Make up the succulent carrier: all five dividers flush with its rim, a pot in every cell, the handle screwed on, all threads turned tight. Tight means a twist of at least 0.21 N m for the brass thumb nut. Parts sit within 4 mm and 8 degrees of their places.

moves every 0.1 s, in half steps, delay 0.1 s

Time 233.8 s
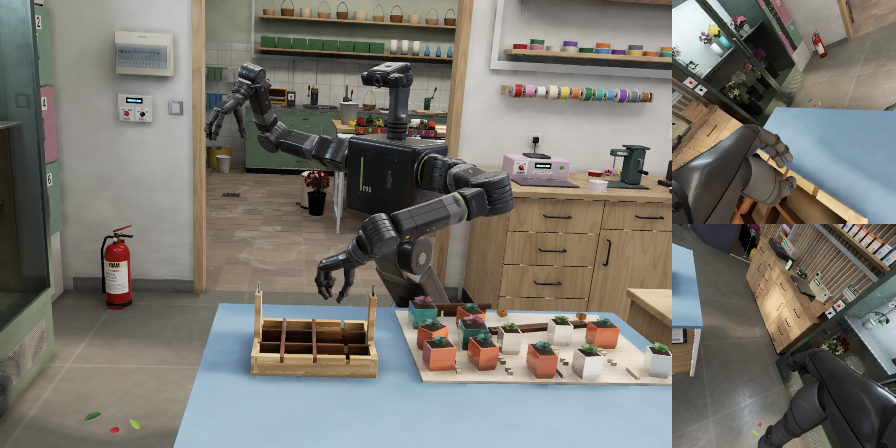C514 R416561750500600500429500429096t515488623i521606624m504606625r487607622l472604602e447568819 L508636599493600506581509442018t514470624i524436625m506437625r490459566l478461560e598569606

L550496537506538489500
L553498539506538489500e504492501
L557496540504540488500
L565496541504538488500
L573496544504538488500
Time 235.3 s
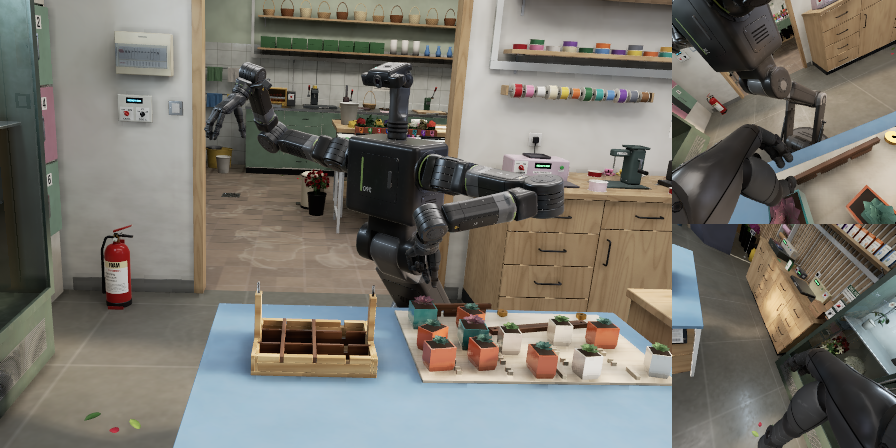C514 R417561750500600500429500429096t515488623i521606624m504606625r487607622l472604602e447568819 L574634630522597504516501401018t514470624i524436625m506437625r490460566l479461560e634572619

L574542520501504496500
L539550509
L514542502
L502528498
L498512498
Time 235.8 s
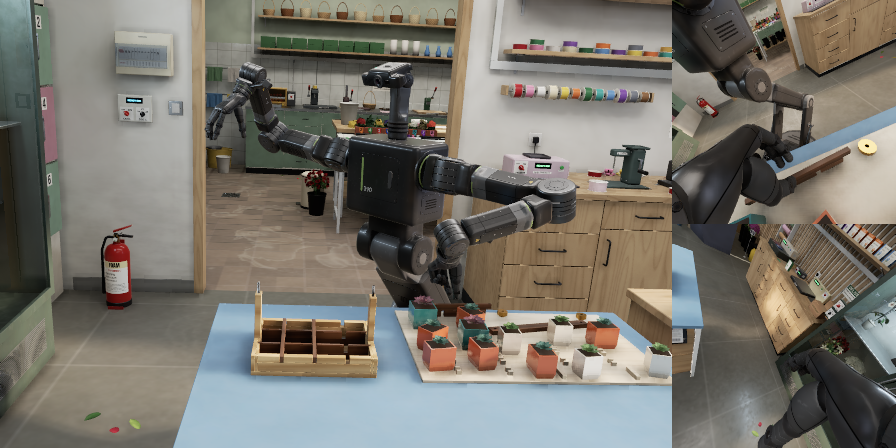C514 R417561750500600500429500429096t515488623i521606624m504606625r487607622l472604602e447568819 L588645635524597504514501401018t514470624i524436625m506437625r490460566l479461560e645576629

hold
hold
hold
hold
L496500497
L494500497
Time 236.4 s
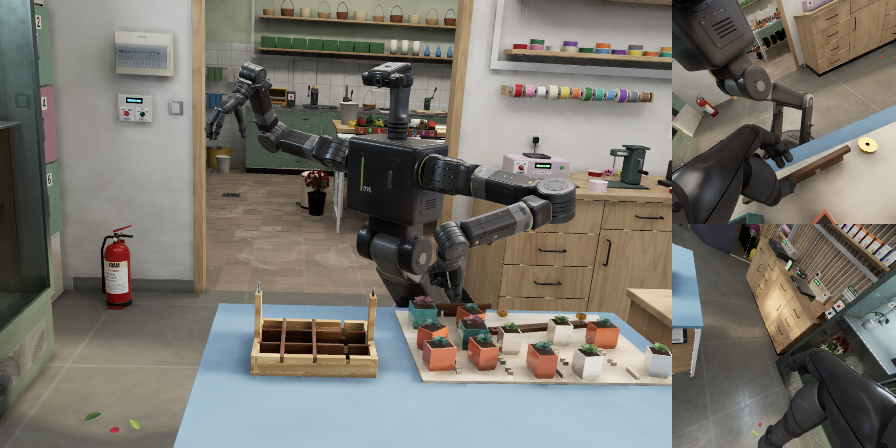C514 R417561750500600500429500429096t515488623i521606624m504606625r487607622l472604602e447568819 L588646635524597504514501401018t514470624i524436625m506437625r490460566l479461560e645576628

hold
hold
hold
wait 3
L498512498
L499526496498500500500
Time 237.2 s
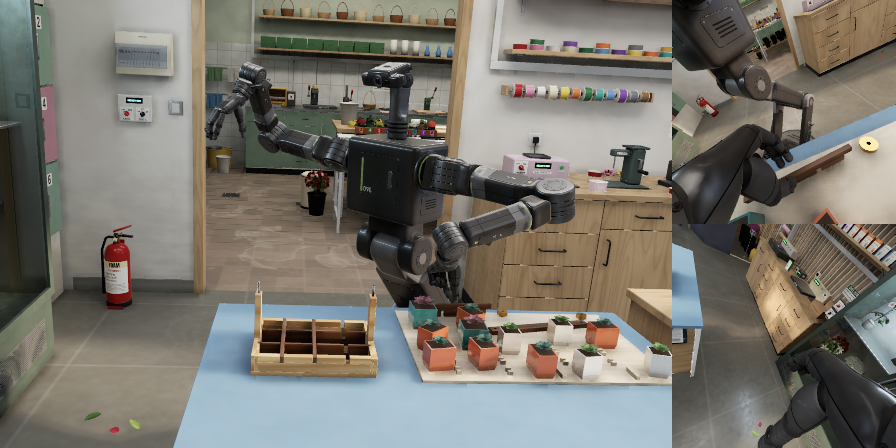C514 R417561750500600500429500429096t515488623i521606624m504606625r487607622l472604602e447568819 L587646634524597504514501401018t514470624i524436625m506437625r490460566l479461560e644576628

L499530496
L500526498t501498500i500502500m500502500
L498520498t501495500i500505500m500505500
L498514500
Lt500496500i499505500m500505500
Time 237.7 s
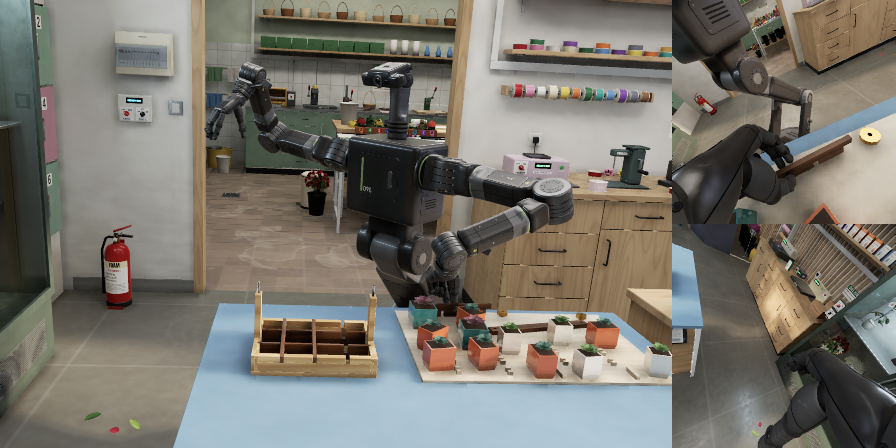C514 R417561750500600500429500429096t515488623i521606624m504606625r487607622l472604602e447568819 L587653634524597503514500401012t515467624i524439625m506440625r490460566l479461560e642576626

Lt500496500i499505500m500505500
Lt500496500i500505500m500505500
Lt500501500i500505500m500501500
Lt500497499i500501499m500501499
L500500498t500492497i499502498m500503498r500500498l500499498
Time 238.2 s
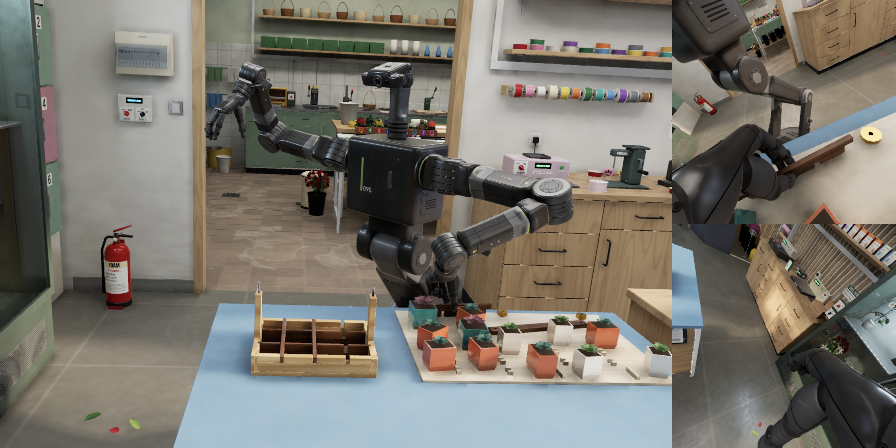C514 R417561750500600500429500429096t515488623i521606624m504606625r487607622l472604602e447568819 L587653634524597503514500401006t515465625i524445626m506444626r490460566l479461560e642576626

Lr500500497l501500497
Lt501492498
Li499503499r500500497l501500497
L498488498m499504499r500500497
L498470498l500500498
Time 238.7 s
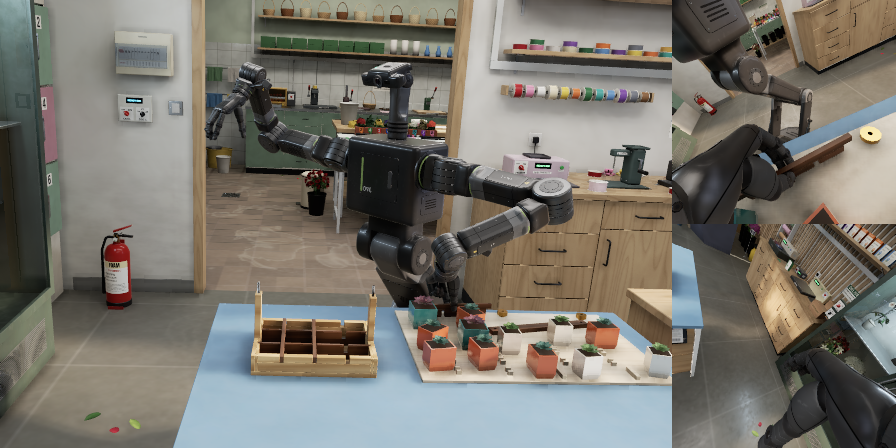C514 R417561750500600500429500429096t515488623i521606624m504606625r487607622l472604602e447568819 L588653634524597503514500401004t515463624i524444625m507444625r490460562l479461556e642576626

L493444495r500499497l500499498
L485420490
L468408480500496500500
L448414467500490500500
L427430454500482500500
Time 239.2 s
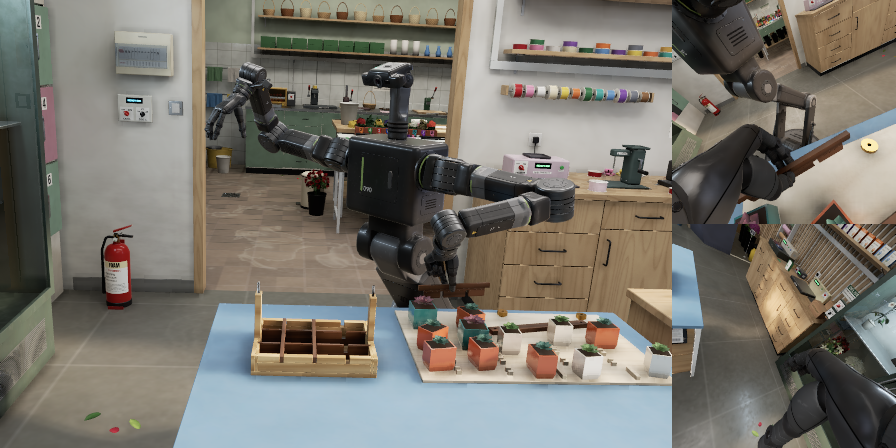C514 R417561750500600500429500429096t515488623i521606624m504606625r487607622l472604602e447568819 L583636631523597503516499401004t515463624i523444625m506445626r490459559l479460554e644575627

L412452444502476498500
L407472441502470498500
Re500500498 L411488444500466500500e436480461
L416498447500462502500e445484471
L426504450500462502500e452488478
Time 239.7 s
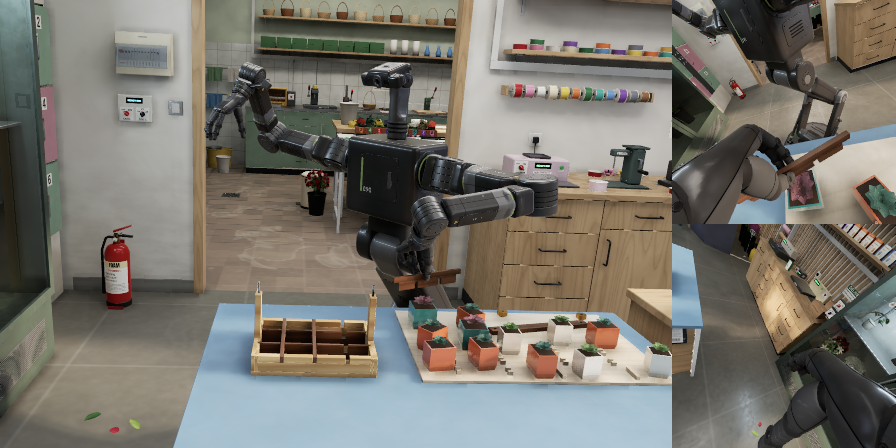C514 R416561749500600500429500429096t515488623i521606624m504606625r487607622l472604602e447568819 L562627618522597510539500408004t515463624i523444625m506445626r490459559l479460554e629571616

L435508457500462500500
L439508460500462500500
L442506462500462502500
L444506462498462502500
L446506463498460502500
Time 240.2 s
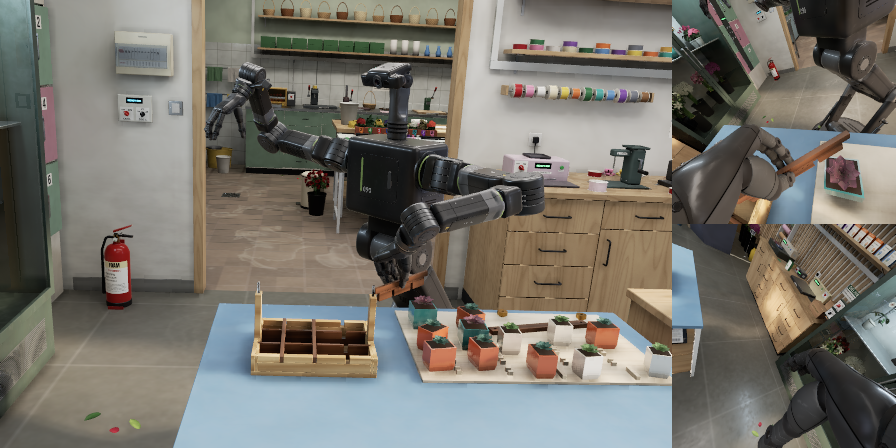C514 R416561749500600500429500429096t515488623i521606624m504606625r487607622l472604602e447568819 L545629607518597517568501426004t515463624i523444625m506445626r490459559l479460554e619569611

L446506463500460502500
L446506465500462502500t499494498m500504498r500499499l500499499e475496491
L446506465500462500500e471494490
L444506464500462500500e473496492
L442508462500462502500e471500492
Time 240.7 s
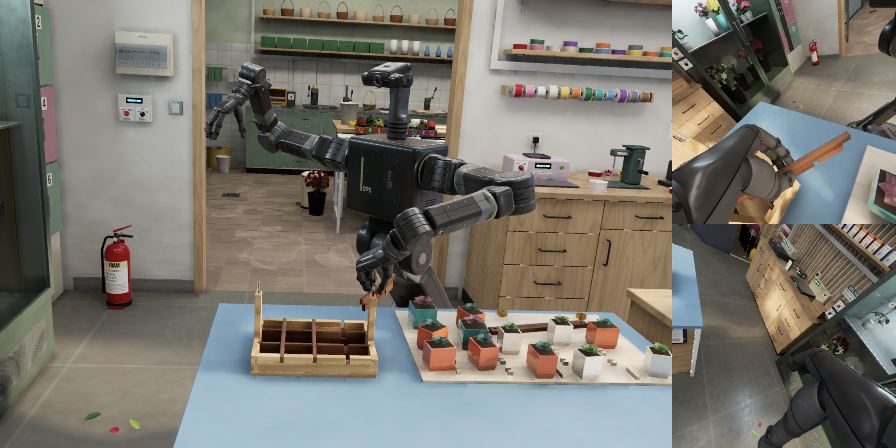C514 R416561749500600500429500429096t515488623i521606624m504606625r487607622l472604602e447568819 L531630597511597522589501454004t515464624i523444625m506445625r490458558l478459553e612569609

L437506455498462502500
L432506451498462502500
L427508444500462502500
L422510433500462502500e433506491
L447512429500468500500e440506494
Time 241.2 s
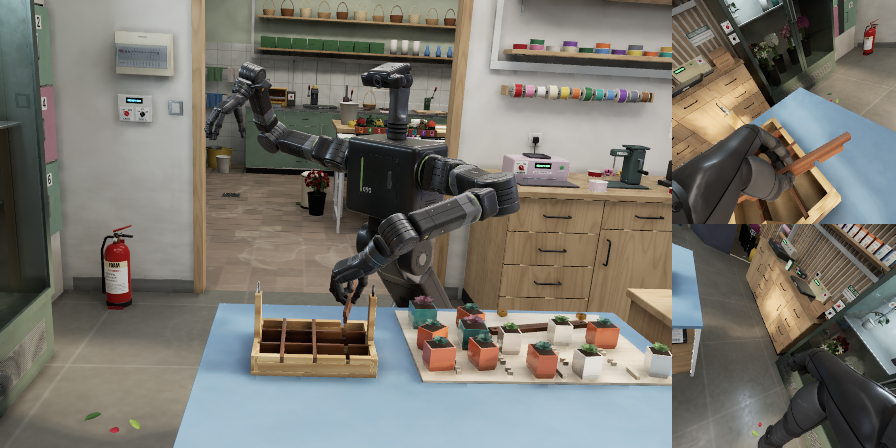C514 R416561749500600500429500429096t515488623i521606624m504606625r487607622l472604602e447568819 L514633585502597524599502486004t515464624i523444625m506445625r490458558l478459553e601570606

L492510424498472500500e474504499
L527518435498478500500
L533526460498488502500
L524534483500494502500
L511528495
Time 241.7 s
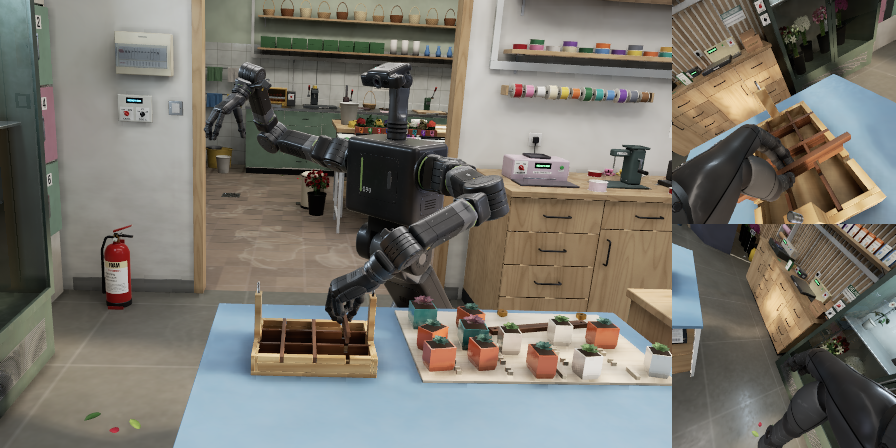C514 R416561749500600500429500429096t515488623i521606624m504606625r487607622l472604602e447568819 L513638570497597524600502504004t515464624i523444625m506445625r490458558l478459553e595572606

L502516498
hold
hold
hold
hold
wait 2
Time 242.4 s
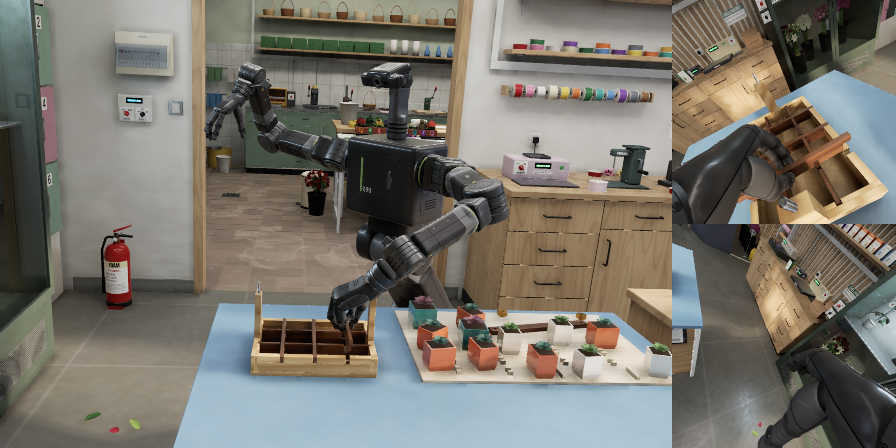C514 R416561749500600500429500429096t515488623i521606624m504606625r487607622l472604602e447568819 L514641570497597524600502505004t515464624i523444625m506445625r490458558l478459553e595575606

L504498503
hold
hold
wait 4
L502500500500502500500
L500502500498504502500
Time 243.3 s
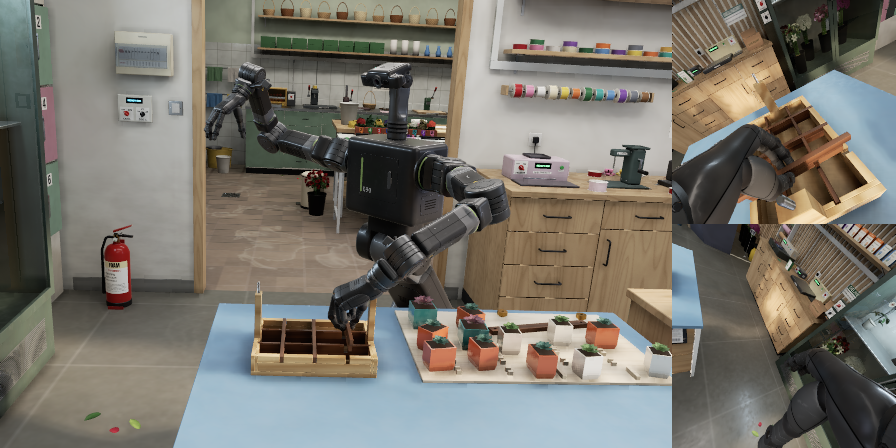C514 R416561749500600500429500429096t515488623i521606624m504606625r487607622l472604602e447568819 L514641570497597524600502505004t515464624i523444625m506445625r490458558l478459553e596574606

L500506502498506502500
L500506502498506502500
L500506502498504502500
L500508500t501493498i500502500
L500510500
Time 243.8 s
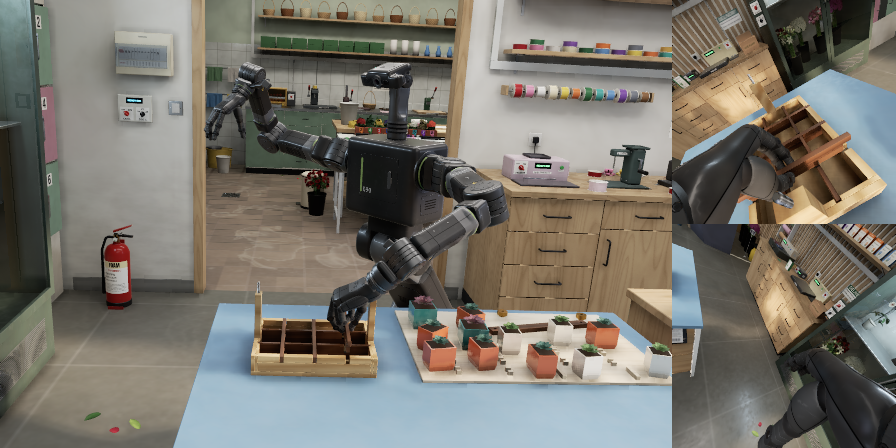C514 R416561749500600500429500429096t515488623i521606624m504606625r487607622l472604602e447568819 L514643570497597522600503501004t515464624i523444625m506445625r490458558l478459553e595576606

L502510500
L502506500
hold
hold
hold
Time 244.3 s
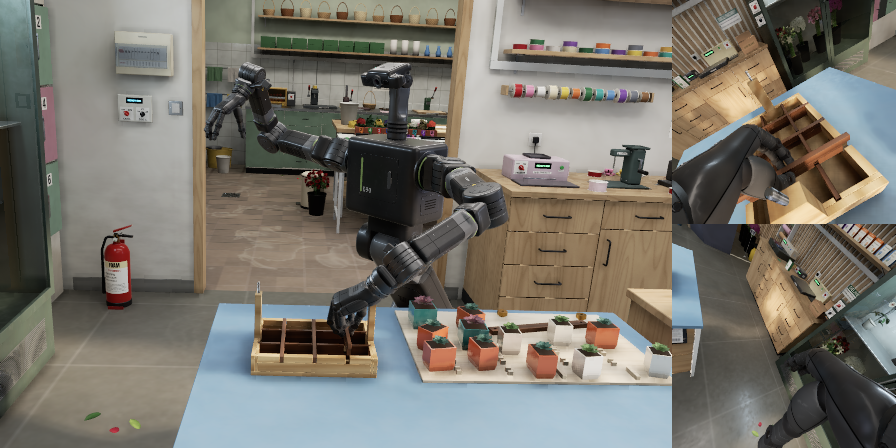C514 R416561749500600500429500429096t515488623i521606624m504606625r487607622l472604602e447568819 L514645570496597522600503501005t515464624i524444626m506445625r490458558l478459553e595577606

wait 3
L500500500502502502500t500492498i499504499m500504498
L500500500504502503500r500499499
L500502500503502504500l500500499
L500502498505502505500
L502506500e496520499
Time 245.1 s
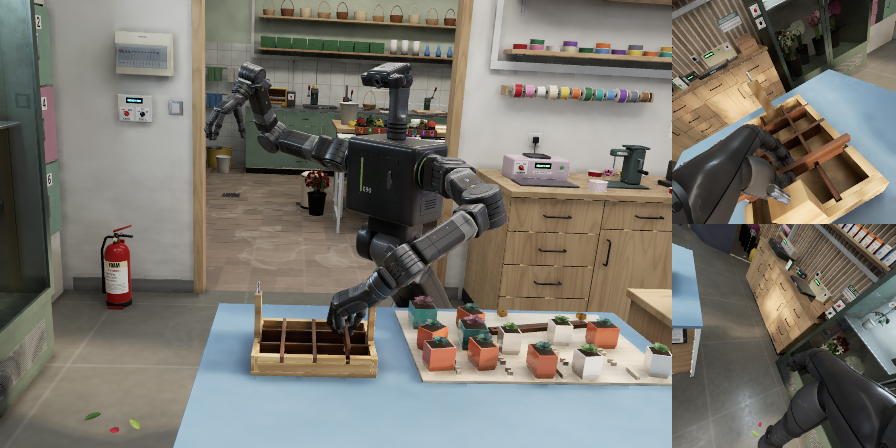C514 R416561749500600500429500429096t515488623i521606624m504606625r487607622l472604602e447568819 L514645570495597524600505500004t515464625i523444626m506445625r490457558l478459552e594578606

L500506500e500516502
L502508500e500516500
L500506500
L502510500
L500508500
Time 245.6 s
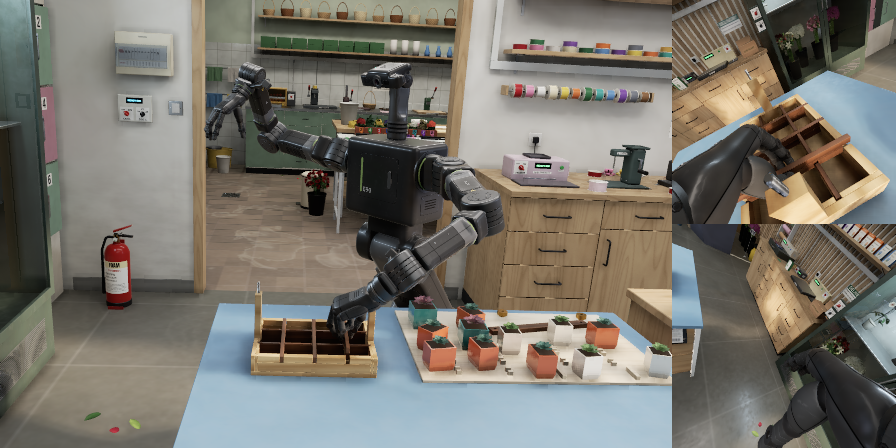C514 R416561749500600500429500429096t515488623i521606624m504606625r487607622l472604602e447568819 L514647570494596526600506499004t515464625i523444626m506445625r490457557l478459552e594582606

hold
L502502500
hold
hold
hold
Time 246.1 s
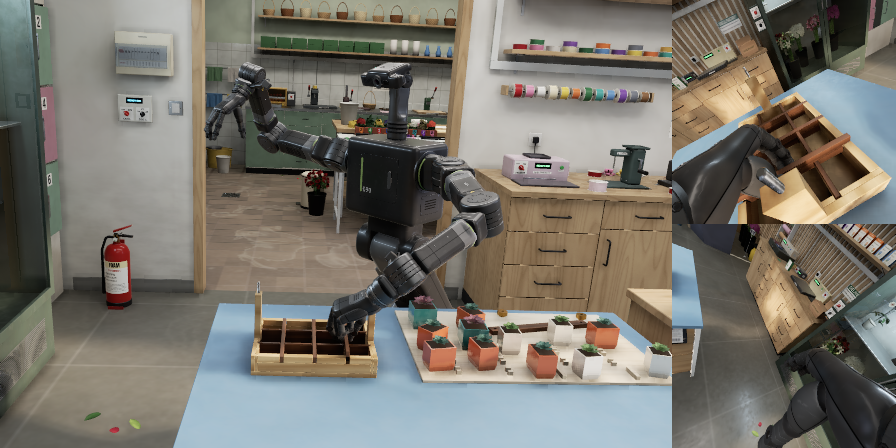C514 R416561749500600500429500429096t515488623i521606624m504606625r487607622l472604602e447568819 L514649570494596526600506500004t515464625i523444626m506445625r490457557l478459552e593583606

hold
L500498500
hold
hold
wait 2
L502498500502498500500
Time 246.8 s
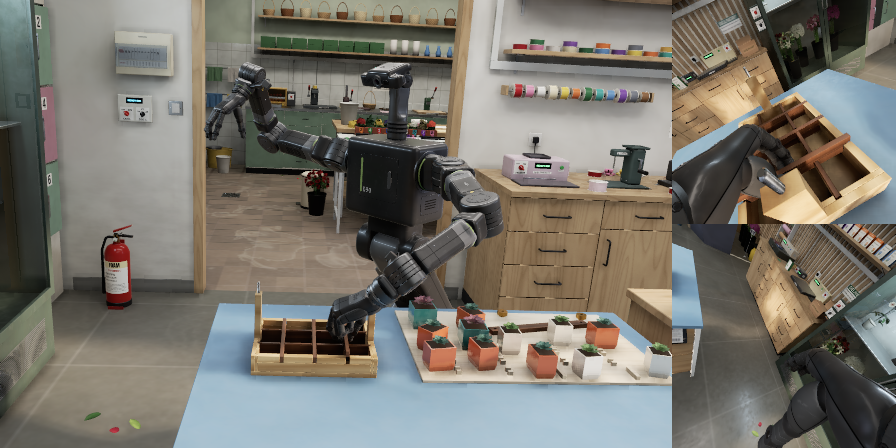C514 R416561749500600500429500429096t515488623i521606624m504606625r487607622l472604602e447568819 L514649570494596526600506500004t515464625i523444626m506445625r490457557l478459552e593583606

L502500500
L502502500502498500500
L500502500502498500500t499492497r500500499
hold
L502500500502500500500
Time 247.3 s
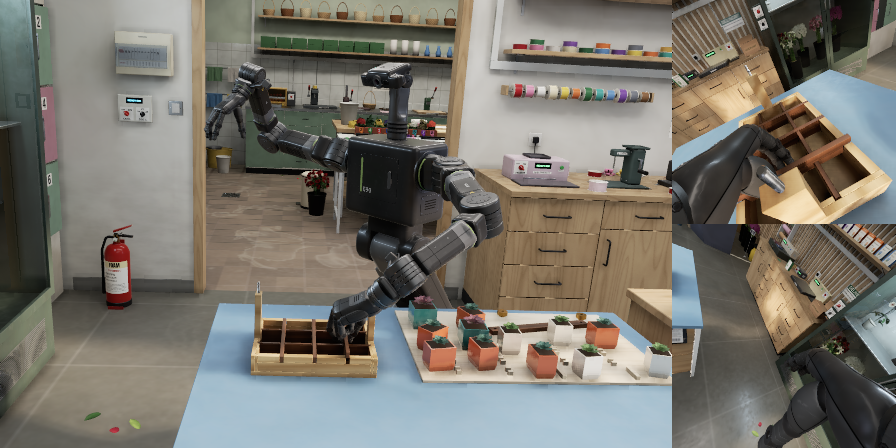C514 R416561749500600500429500429096t515488623i521606624m504606625r487607622l472604602e447568819 L514649570493596527600507501004t515464624i523444626m506445625r490457557l478459552e593583606

L502500500
L502502500
L502500500500498500500
L500500500
L500500500500502500500
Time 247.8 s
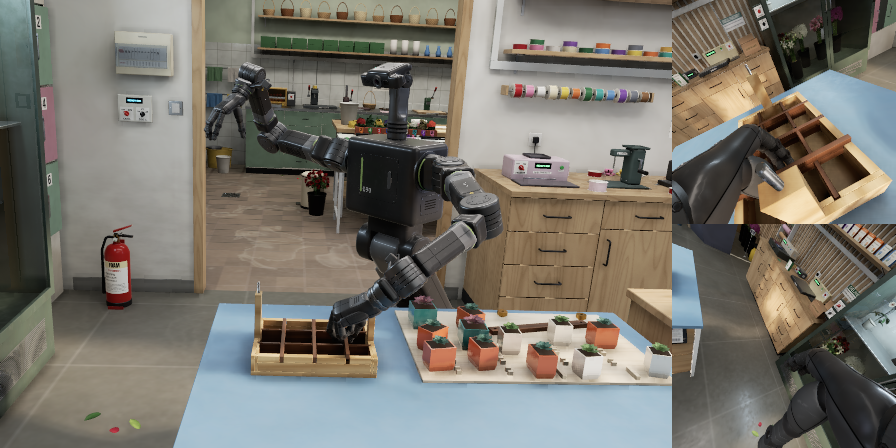C514 R416561749500600500429500429096t515488623i521606624m504606625r487607622l472604602e447568819 L514650570493596528600507502004t515464624i523444626m506445625r490457557l478459552e593584606

L500500500500506500500
L500500500
L500500500
L500502500
L502500500500498500500
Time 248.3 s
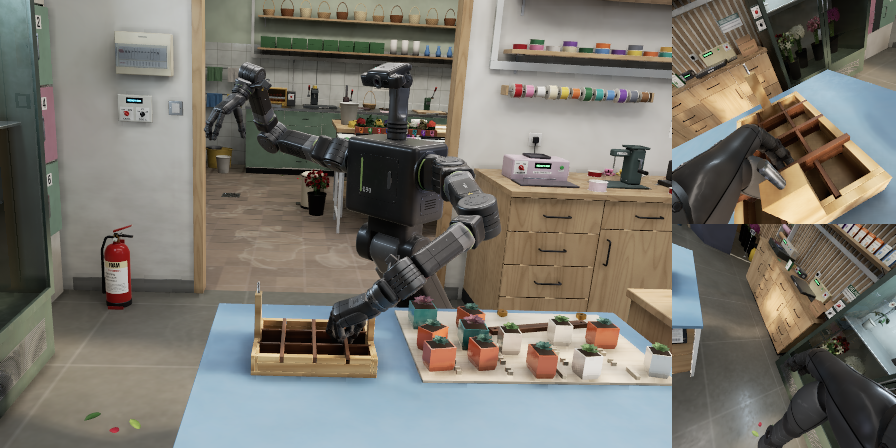C514 R416561749500600500429500429096t515488623i521606624m504606625r487607622l472604602e447568819 L514650570494596528600506500004t515464624i523444626m506445625r490457557l478459552e592584606

L502500500
hold
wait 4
L500500500
L500504500
L502508500
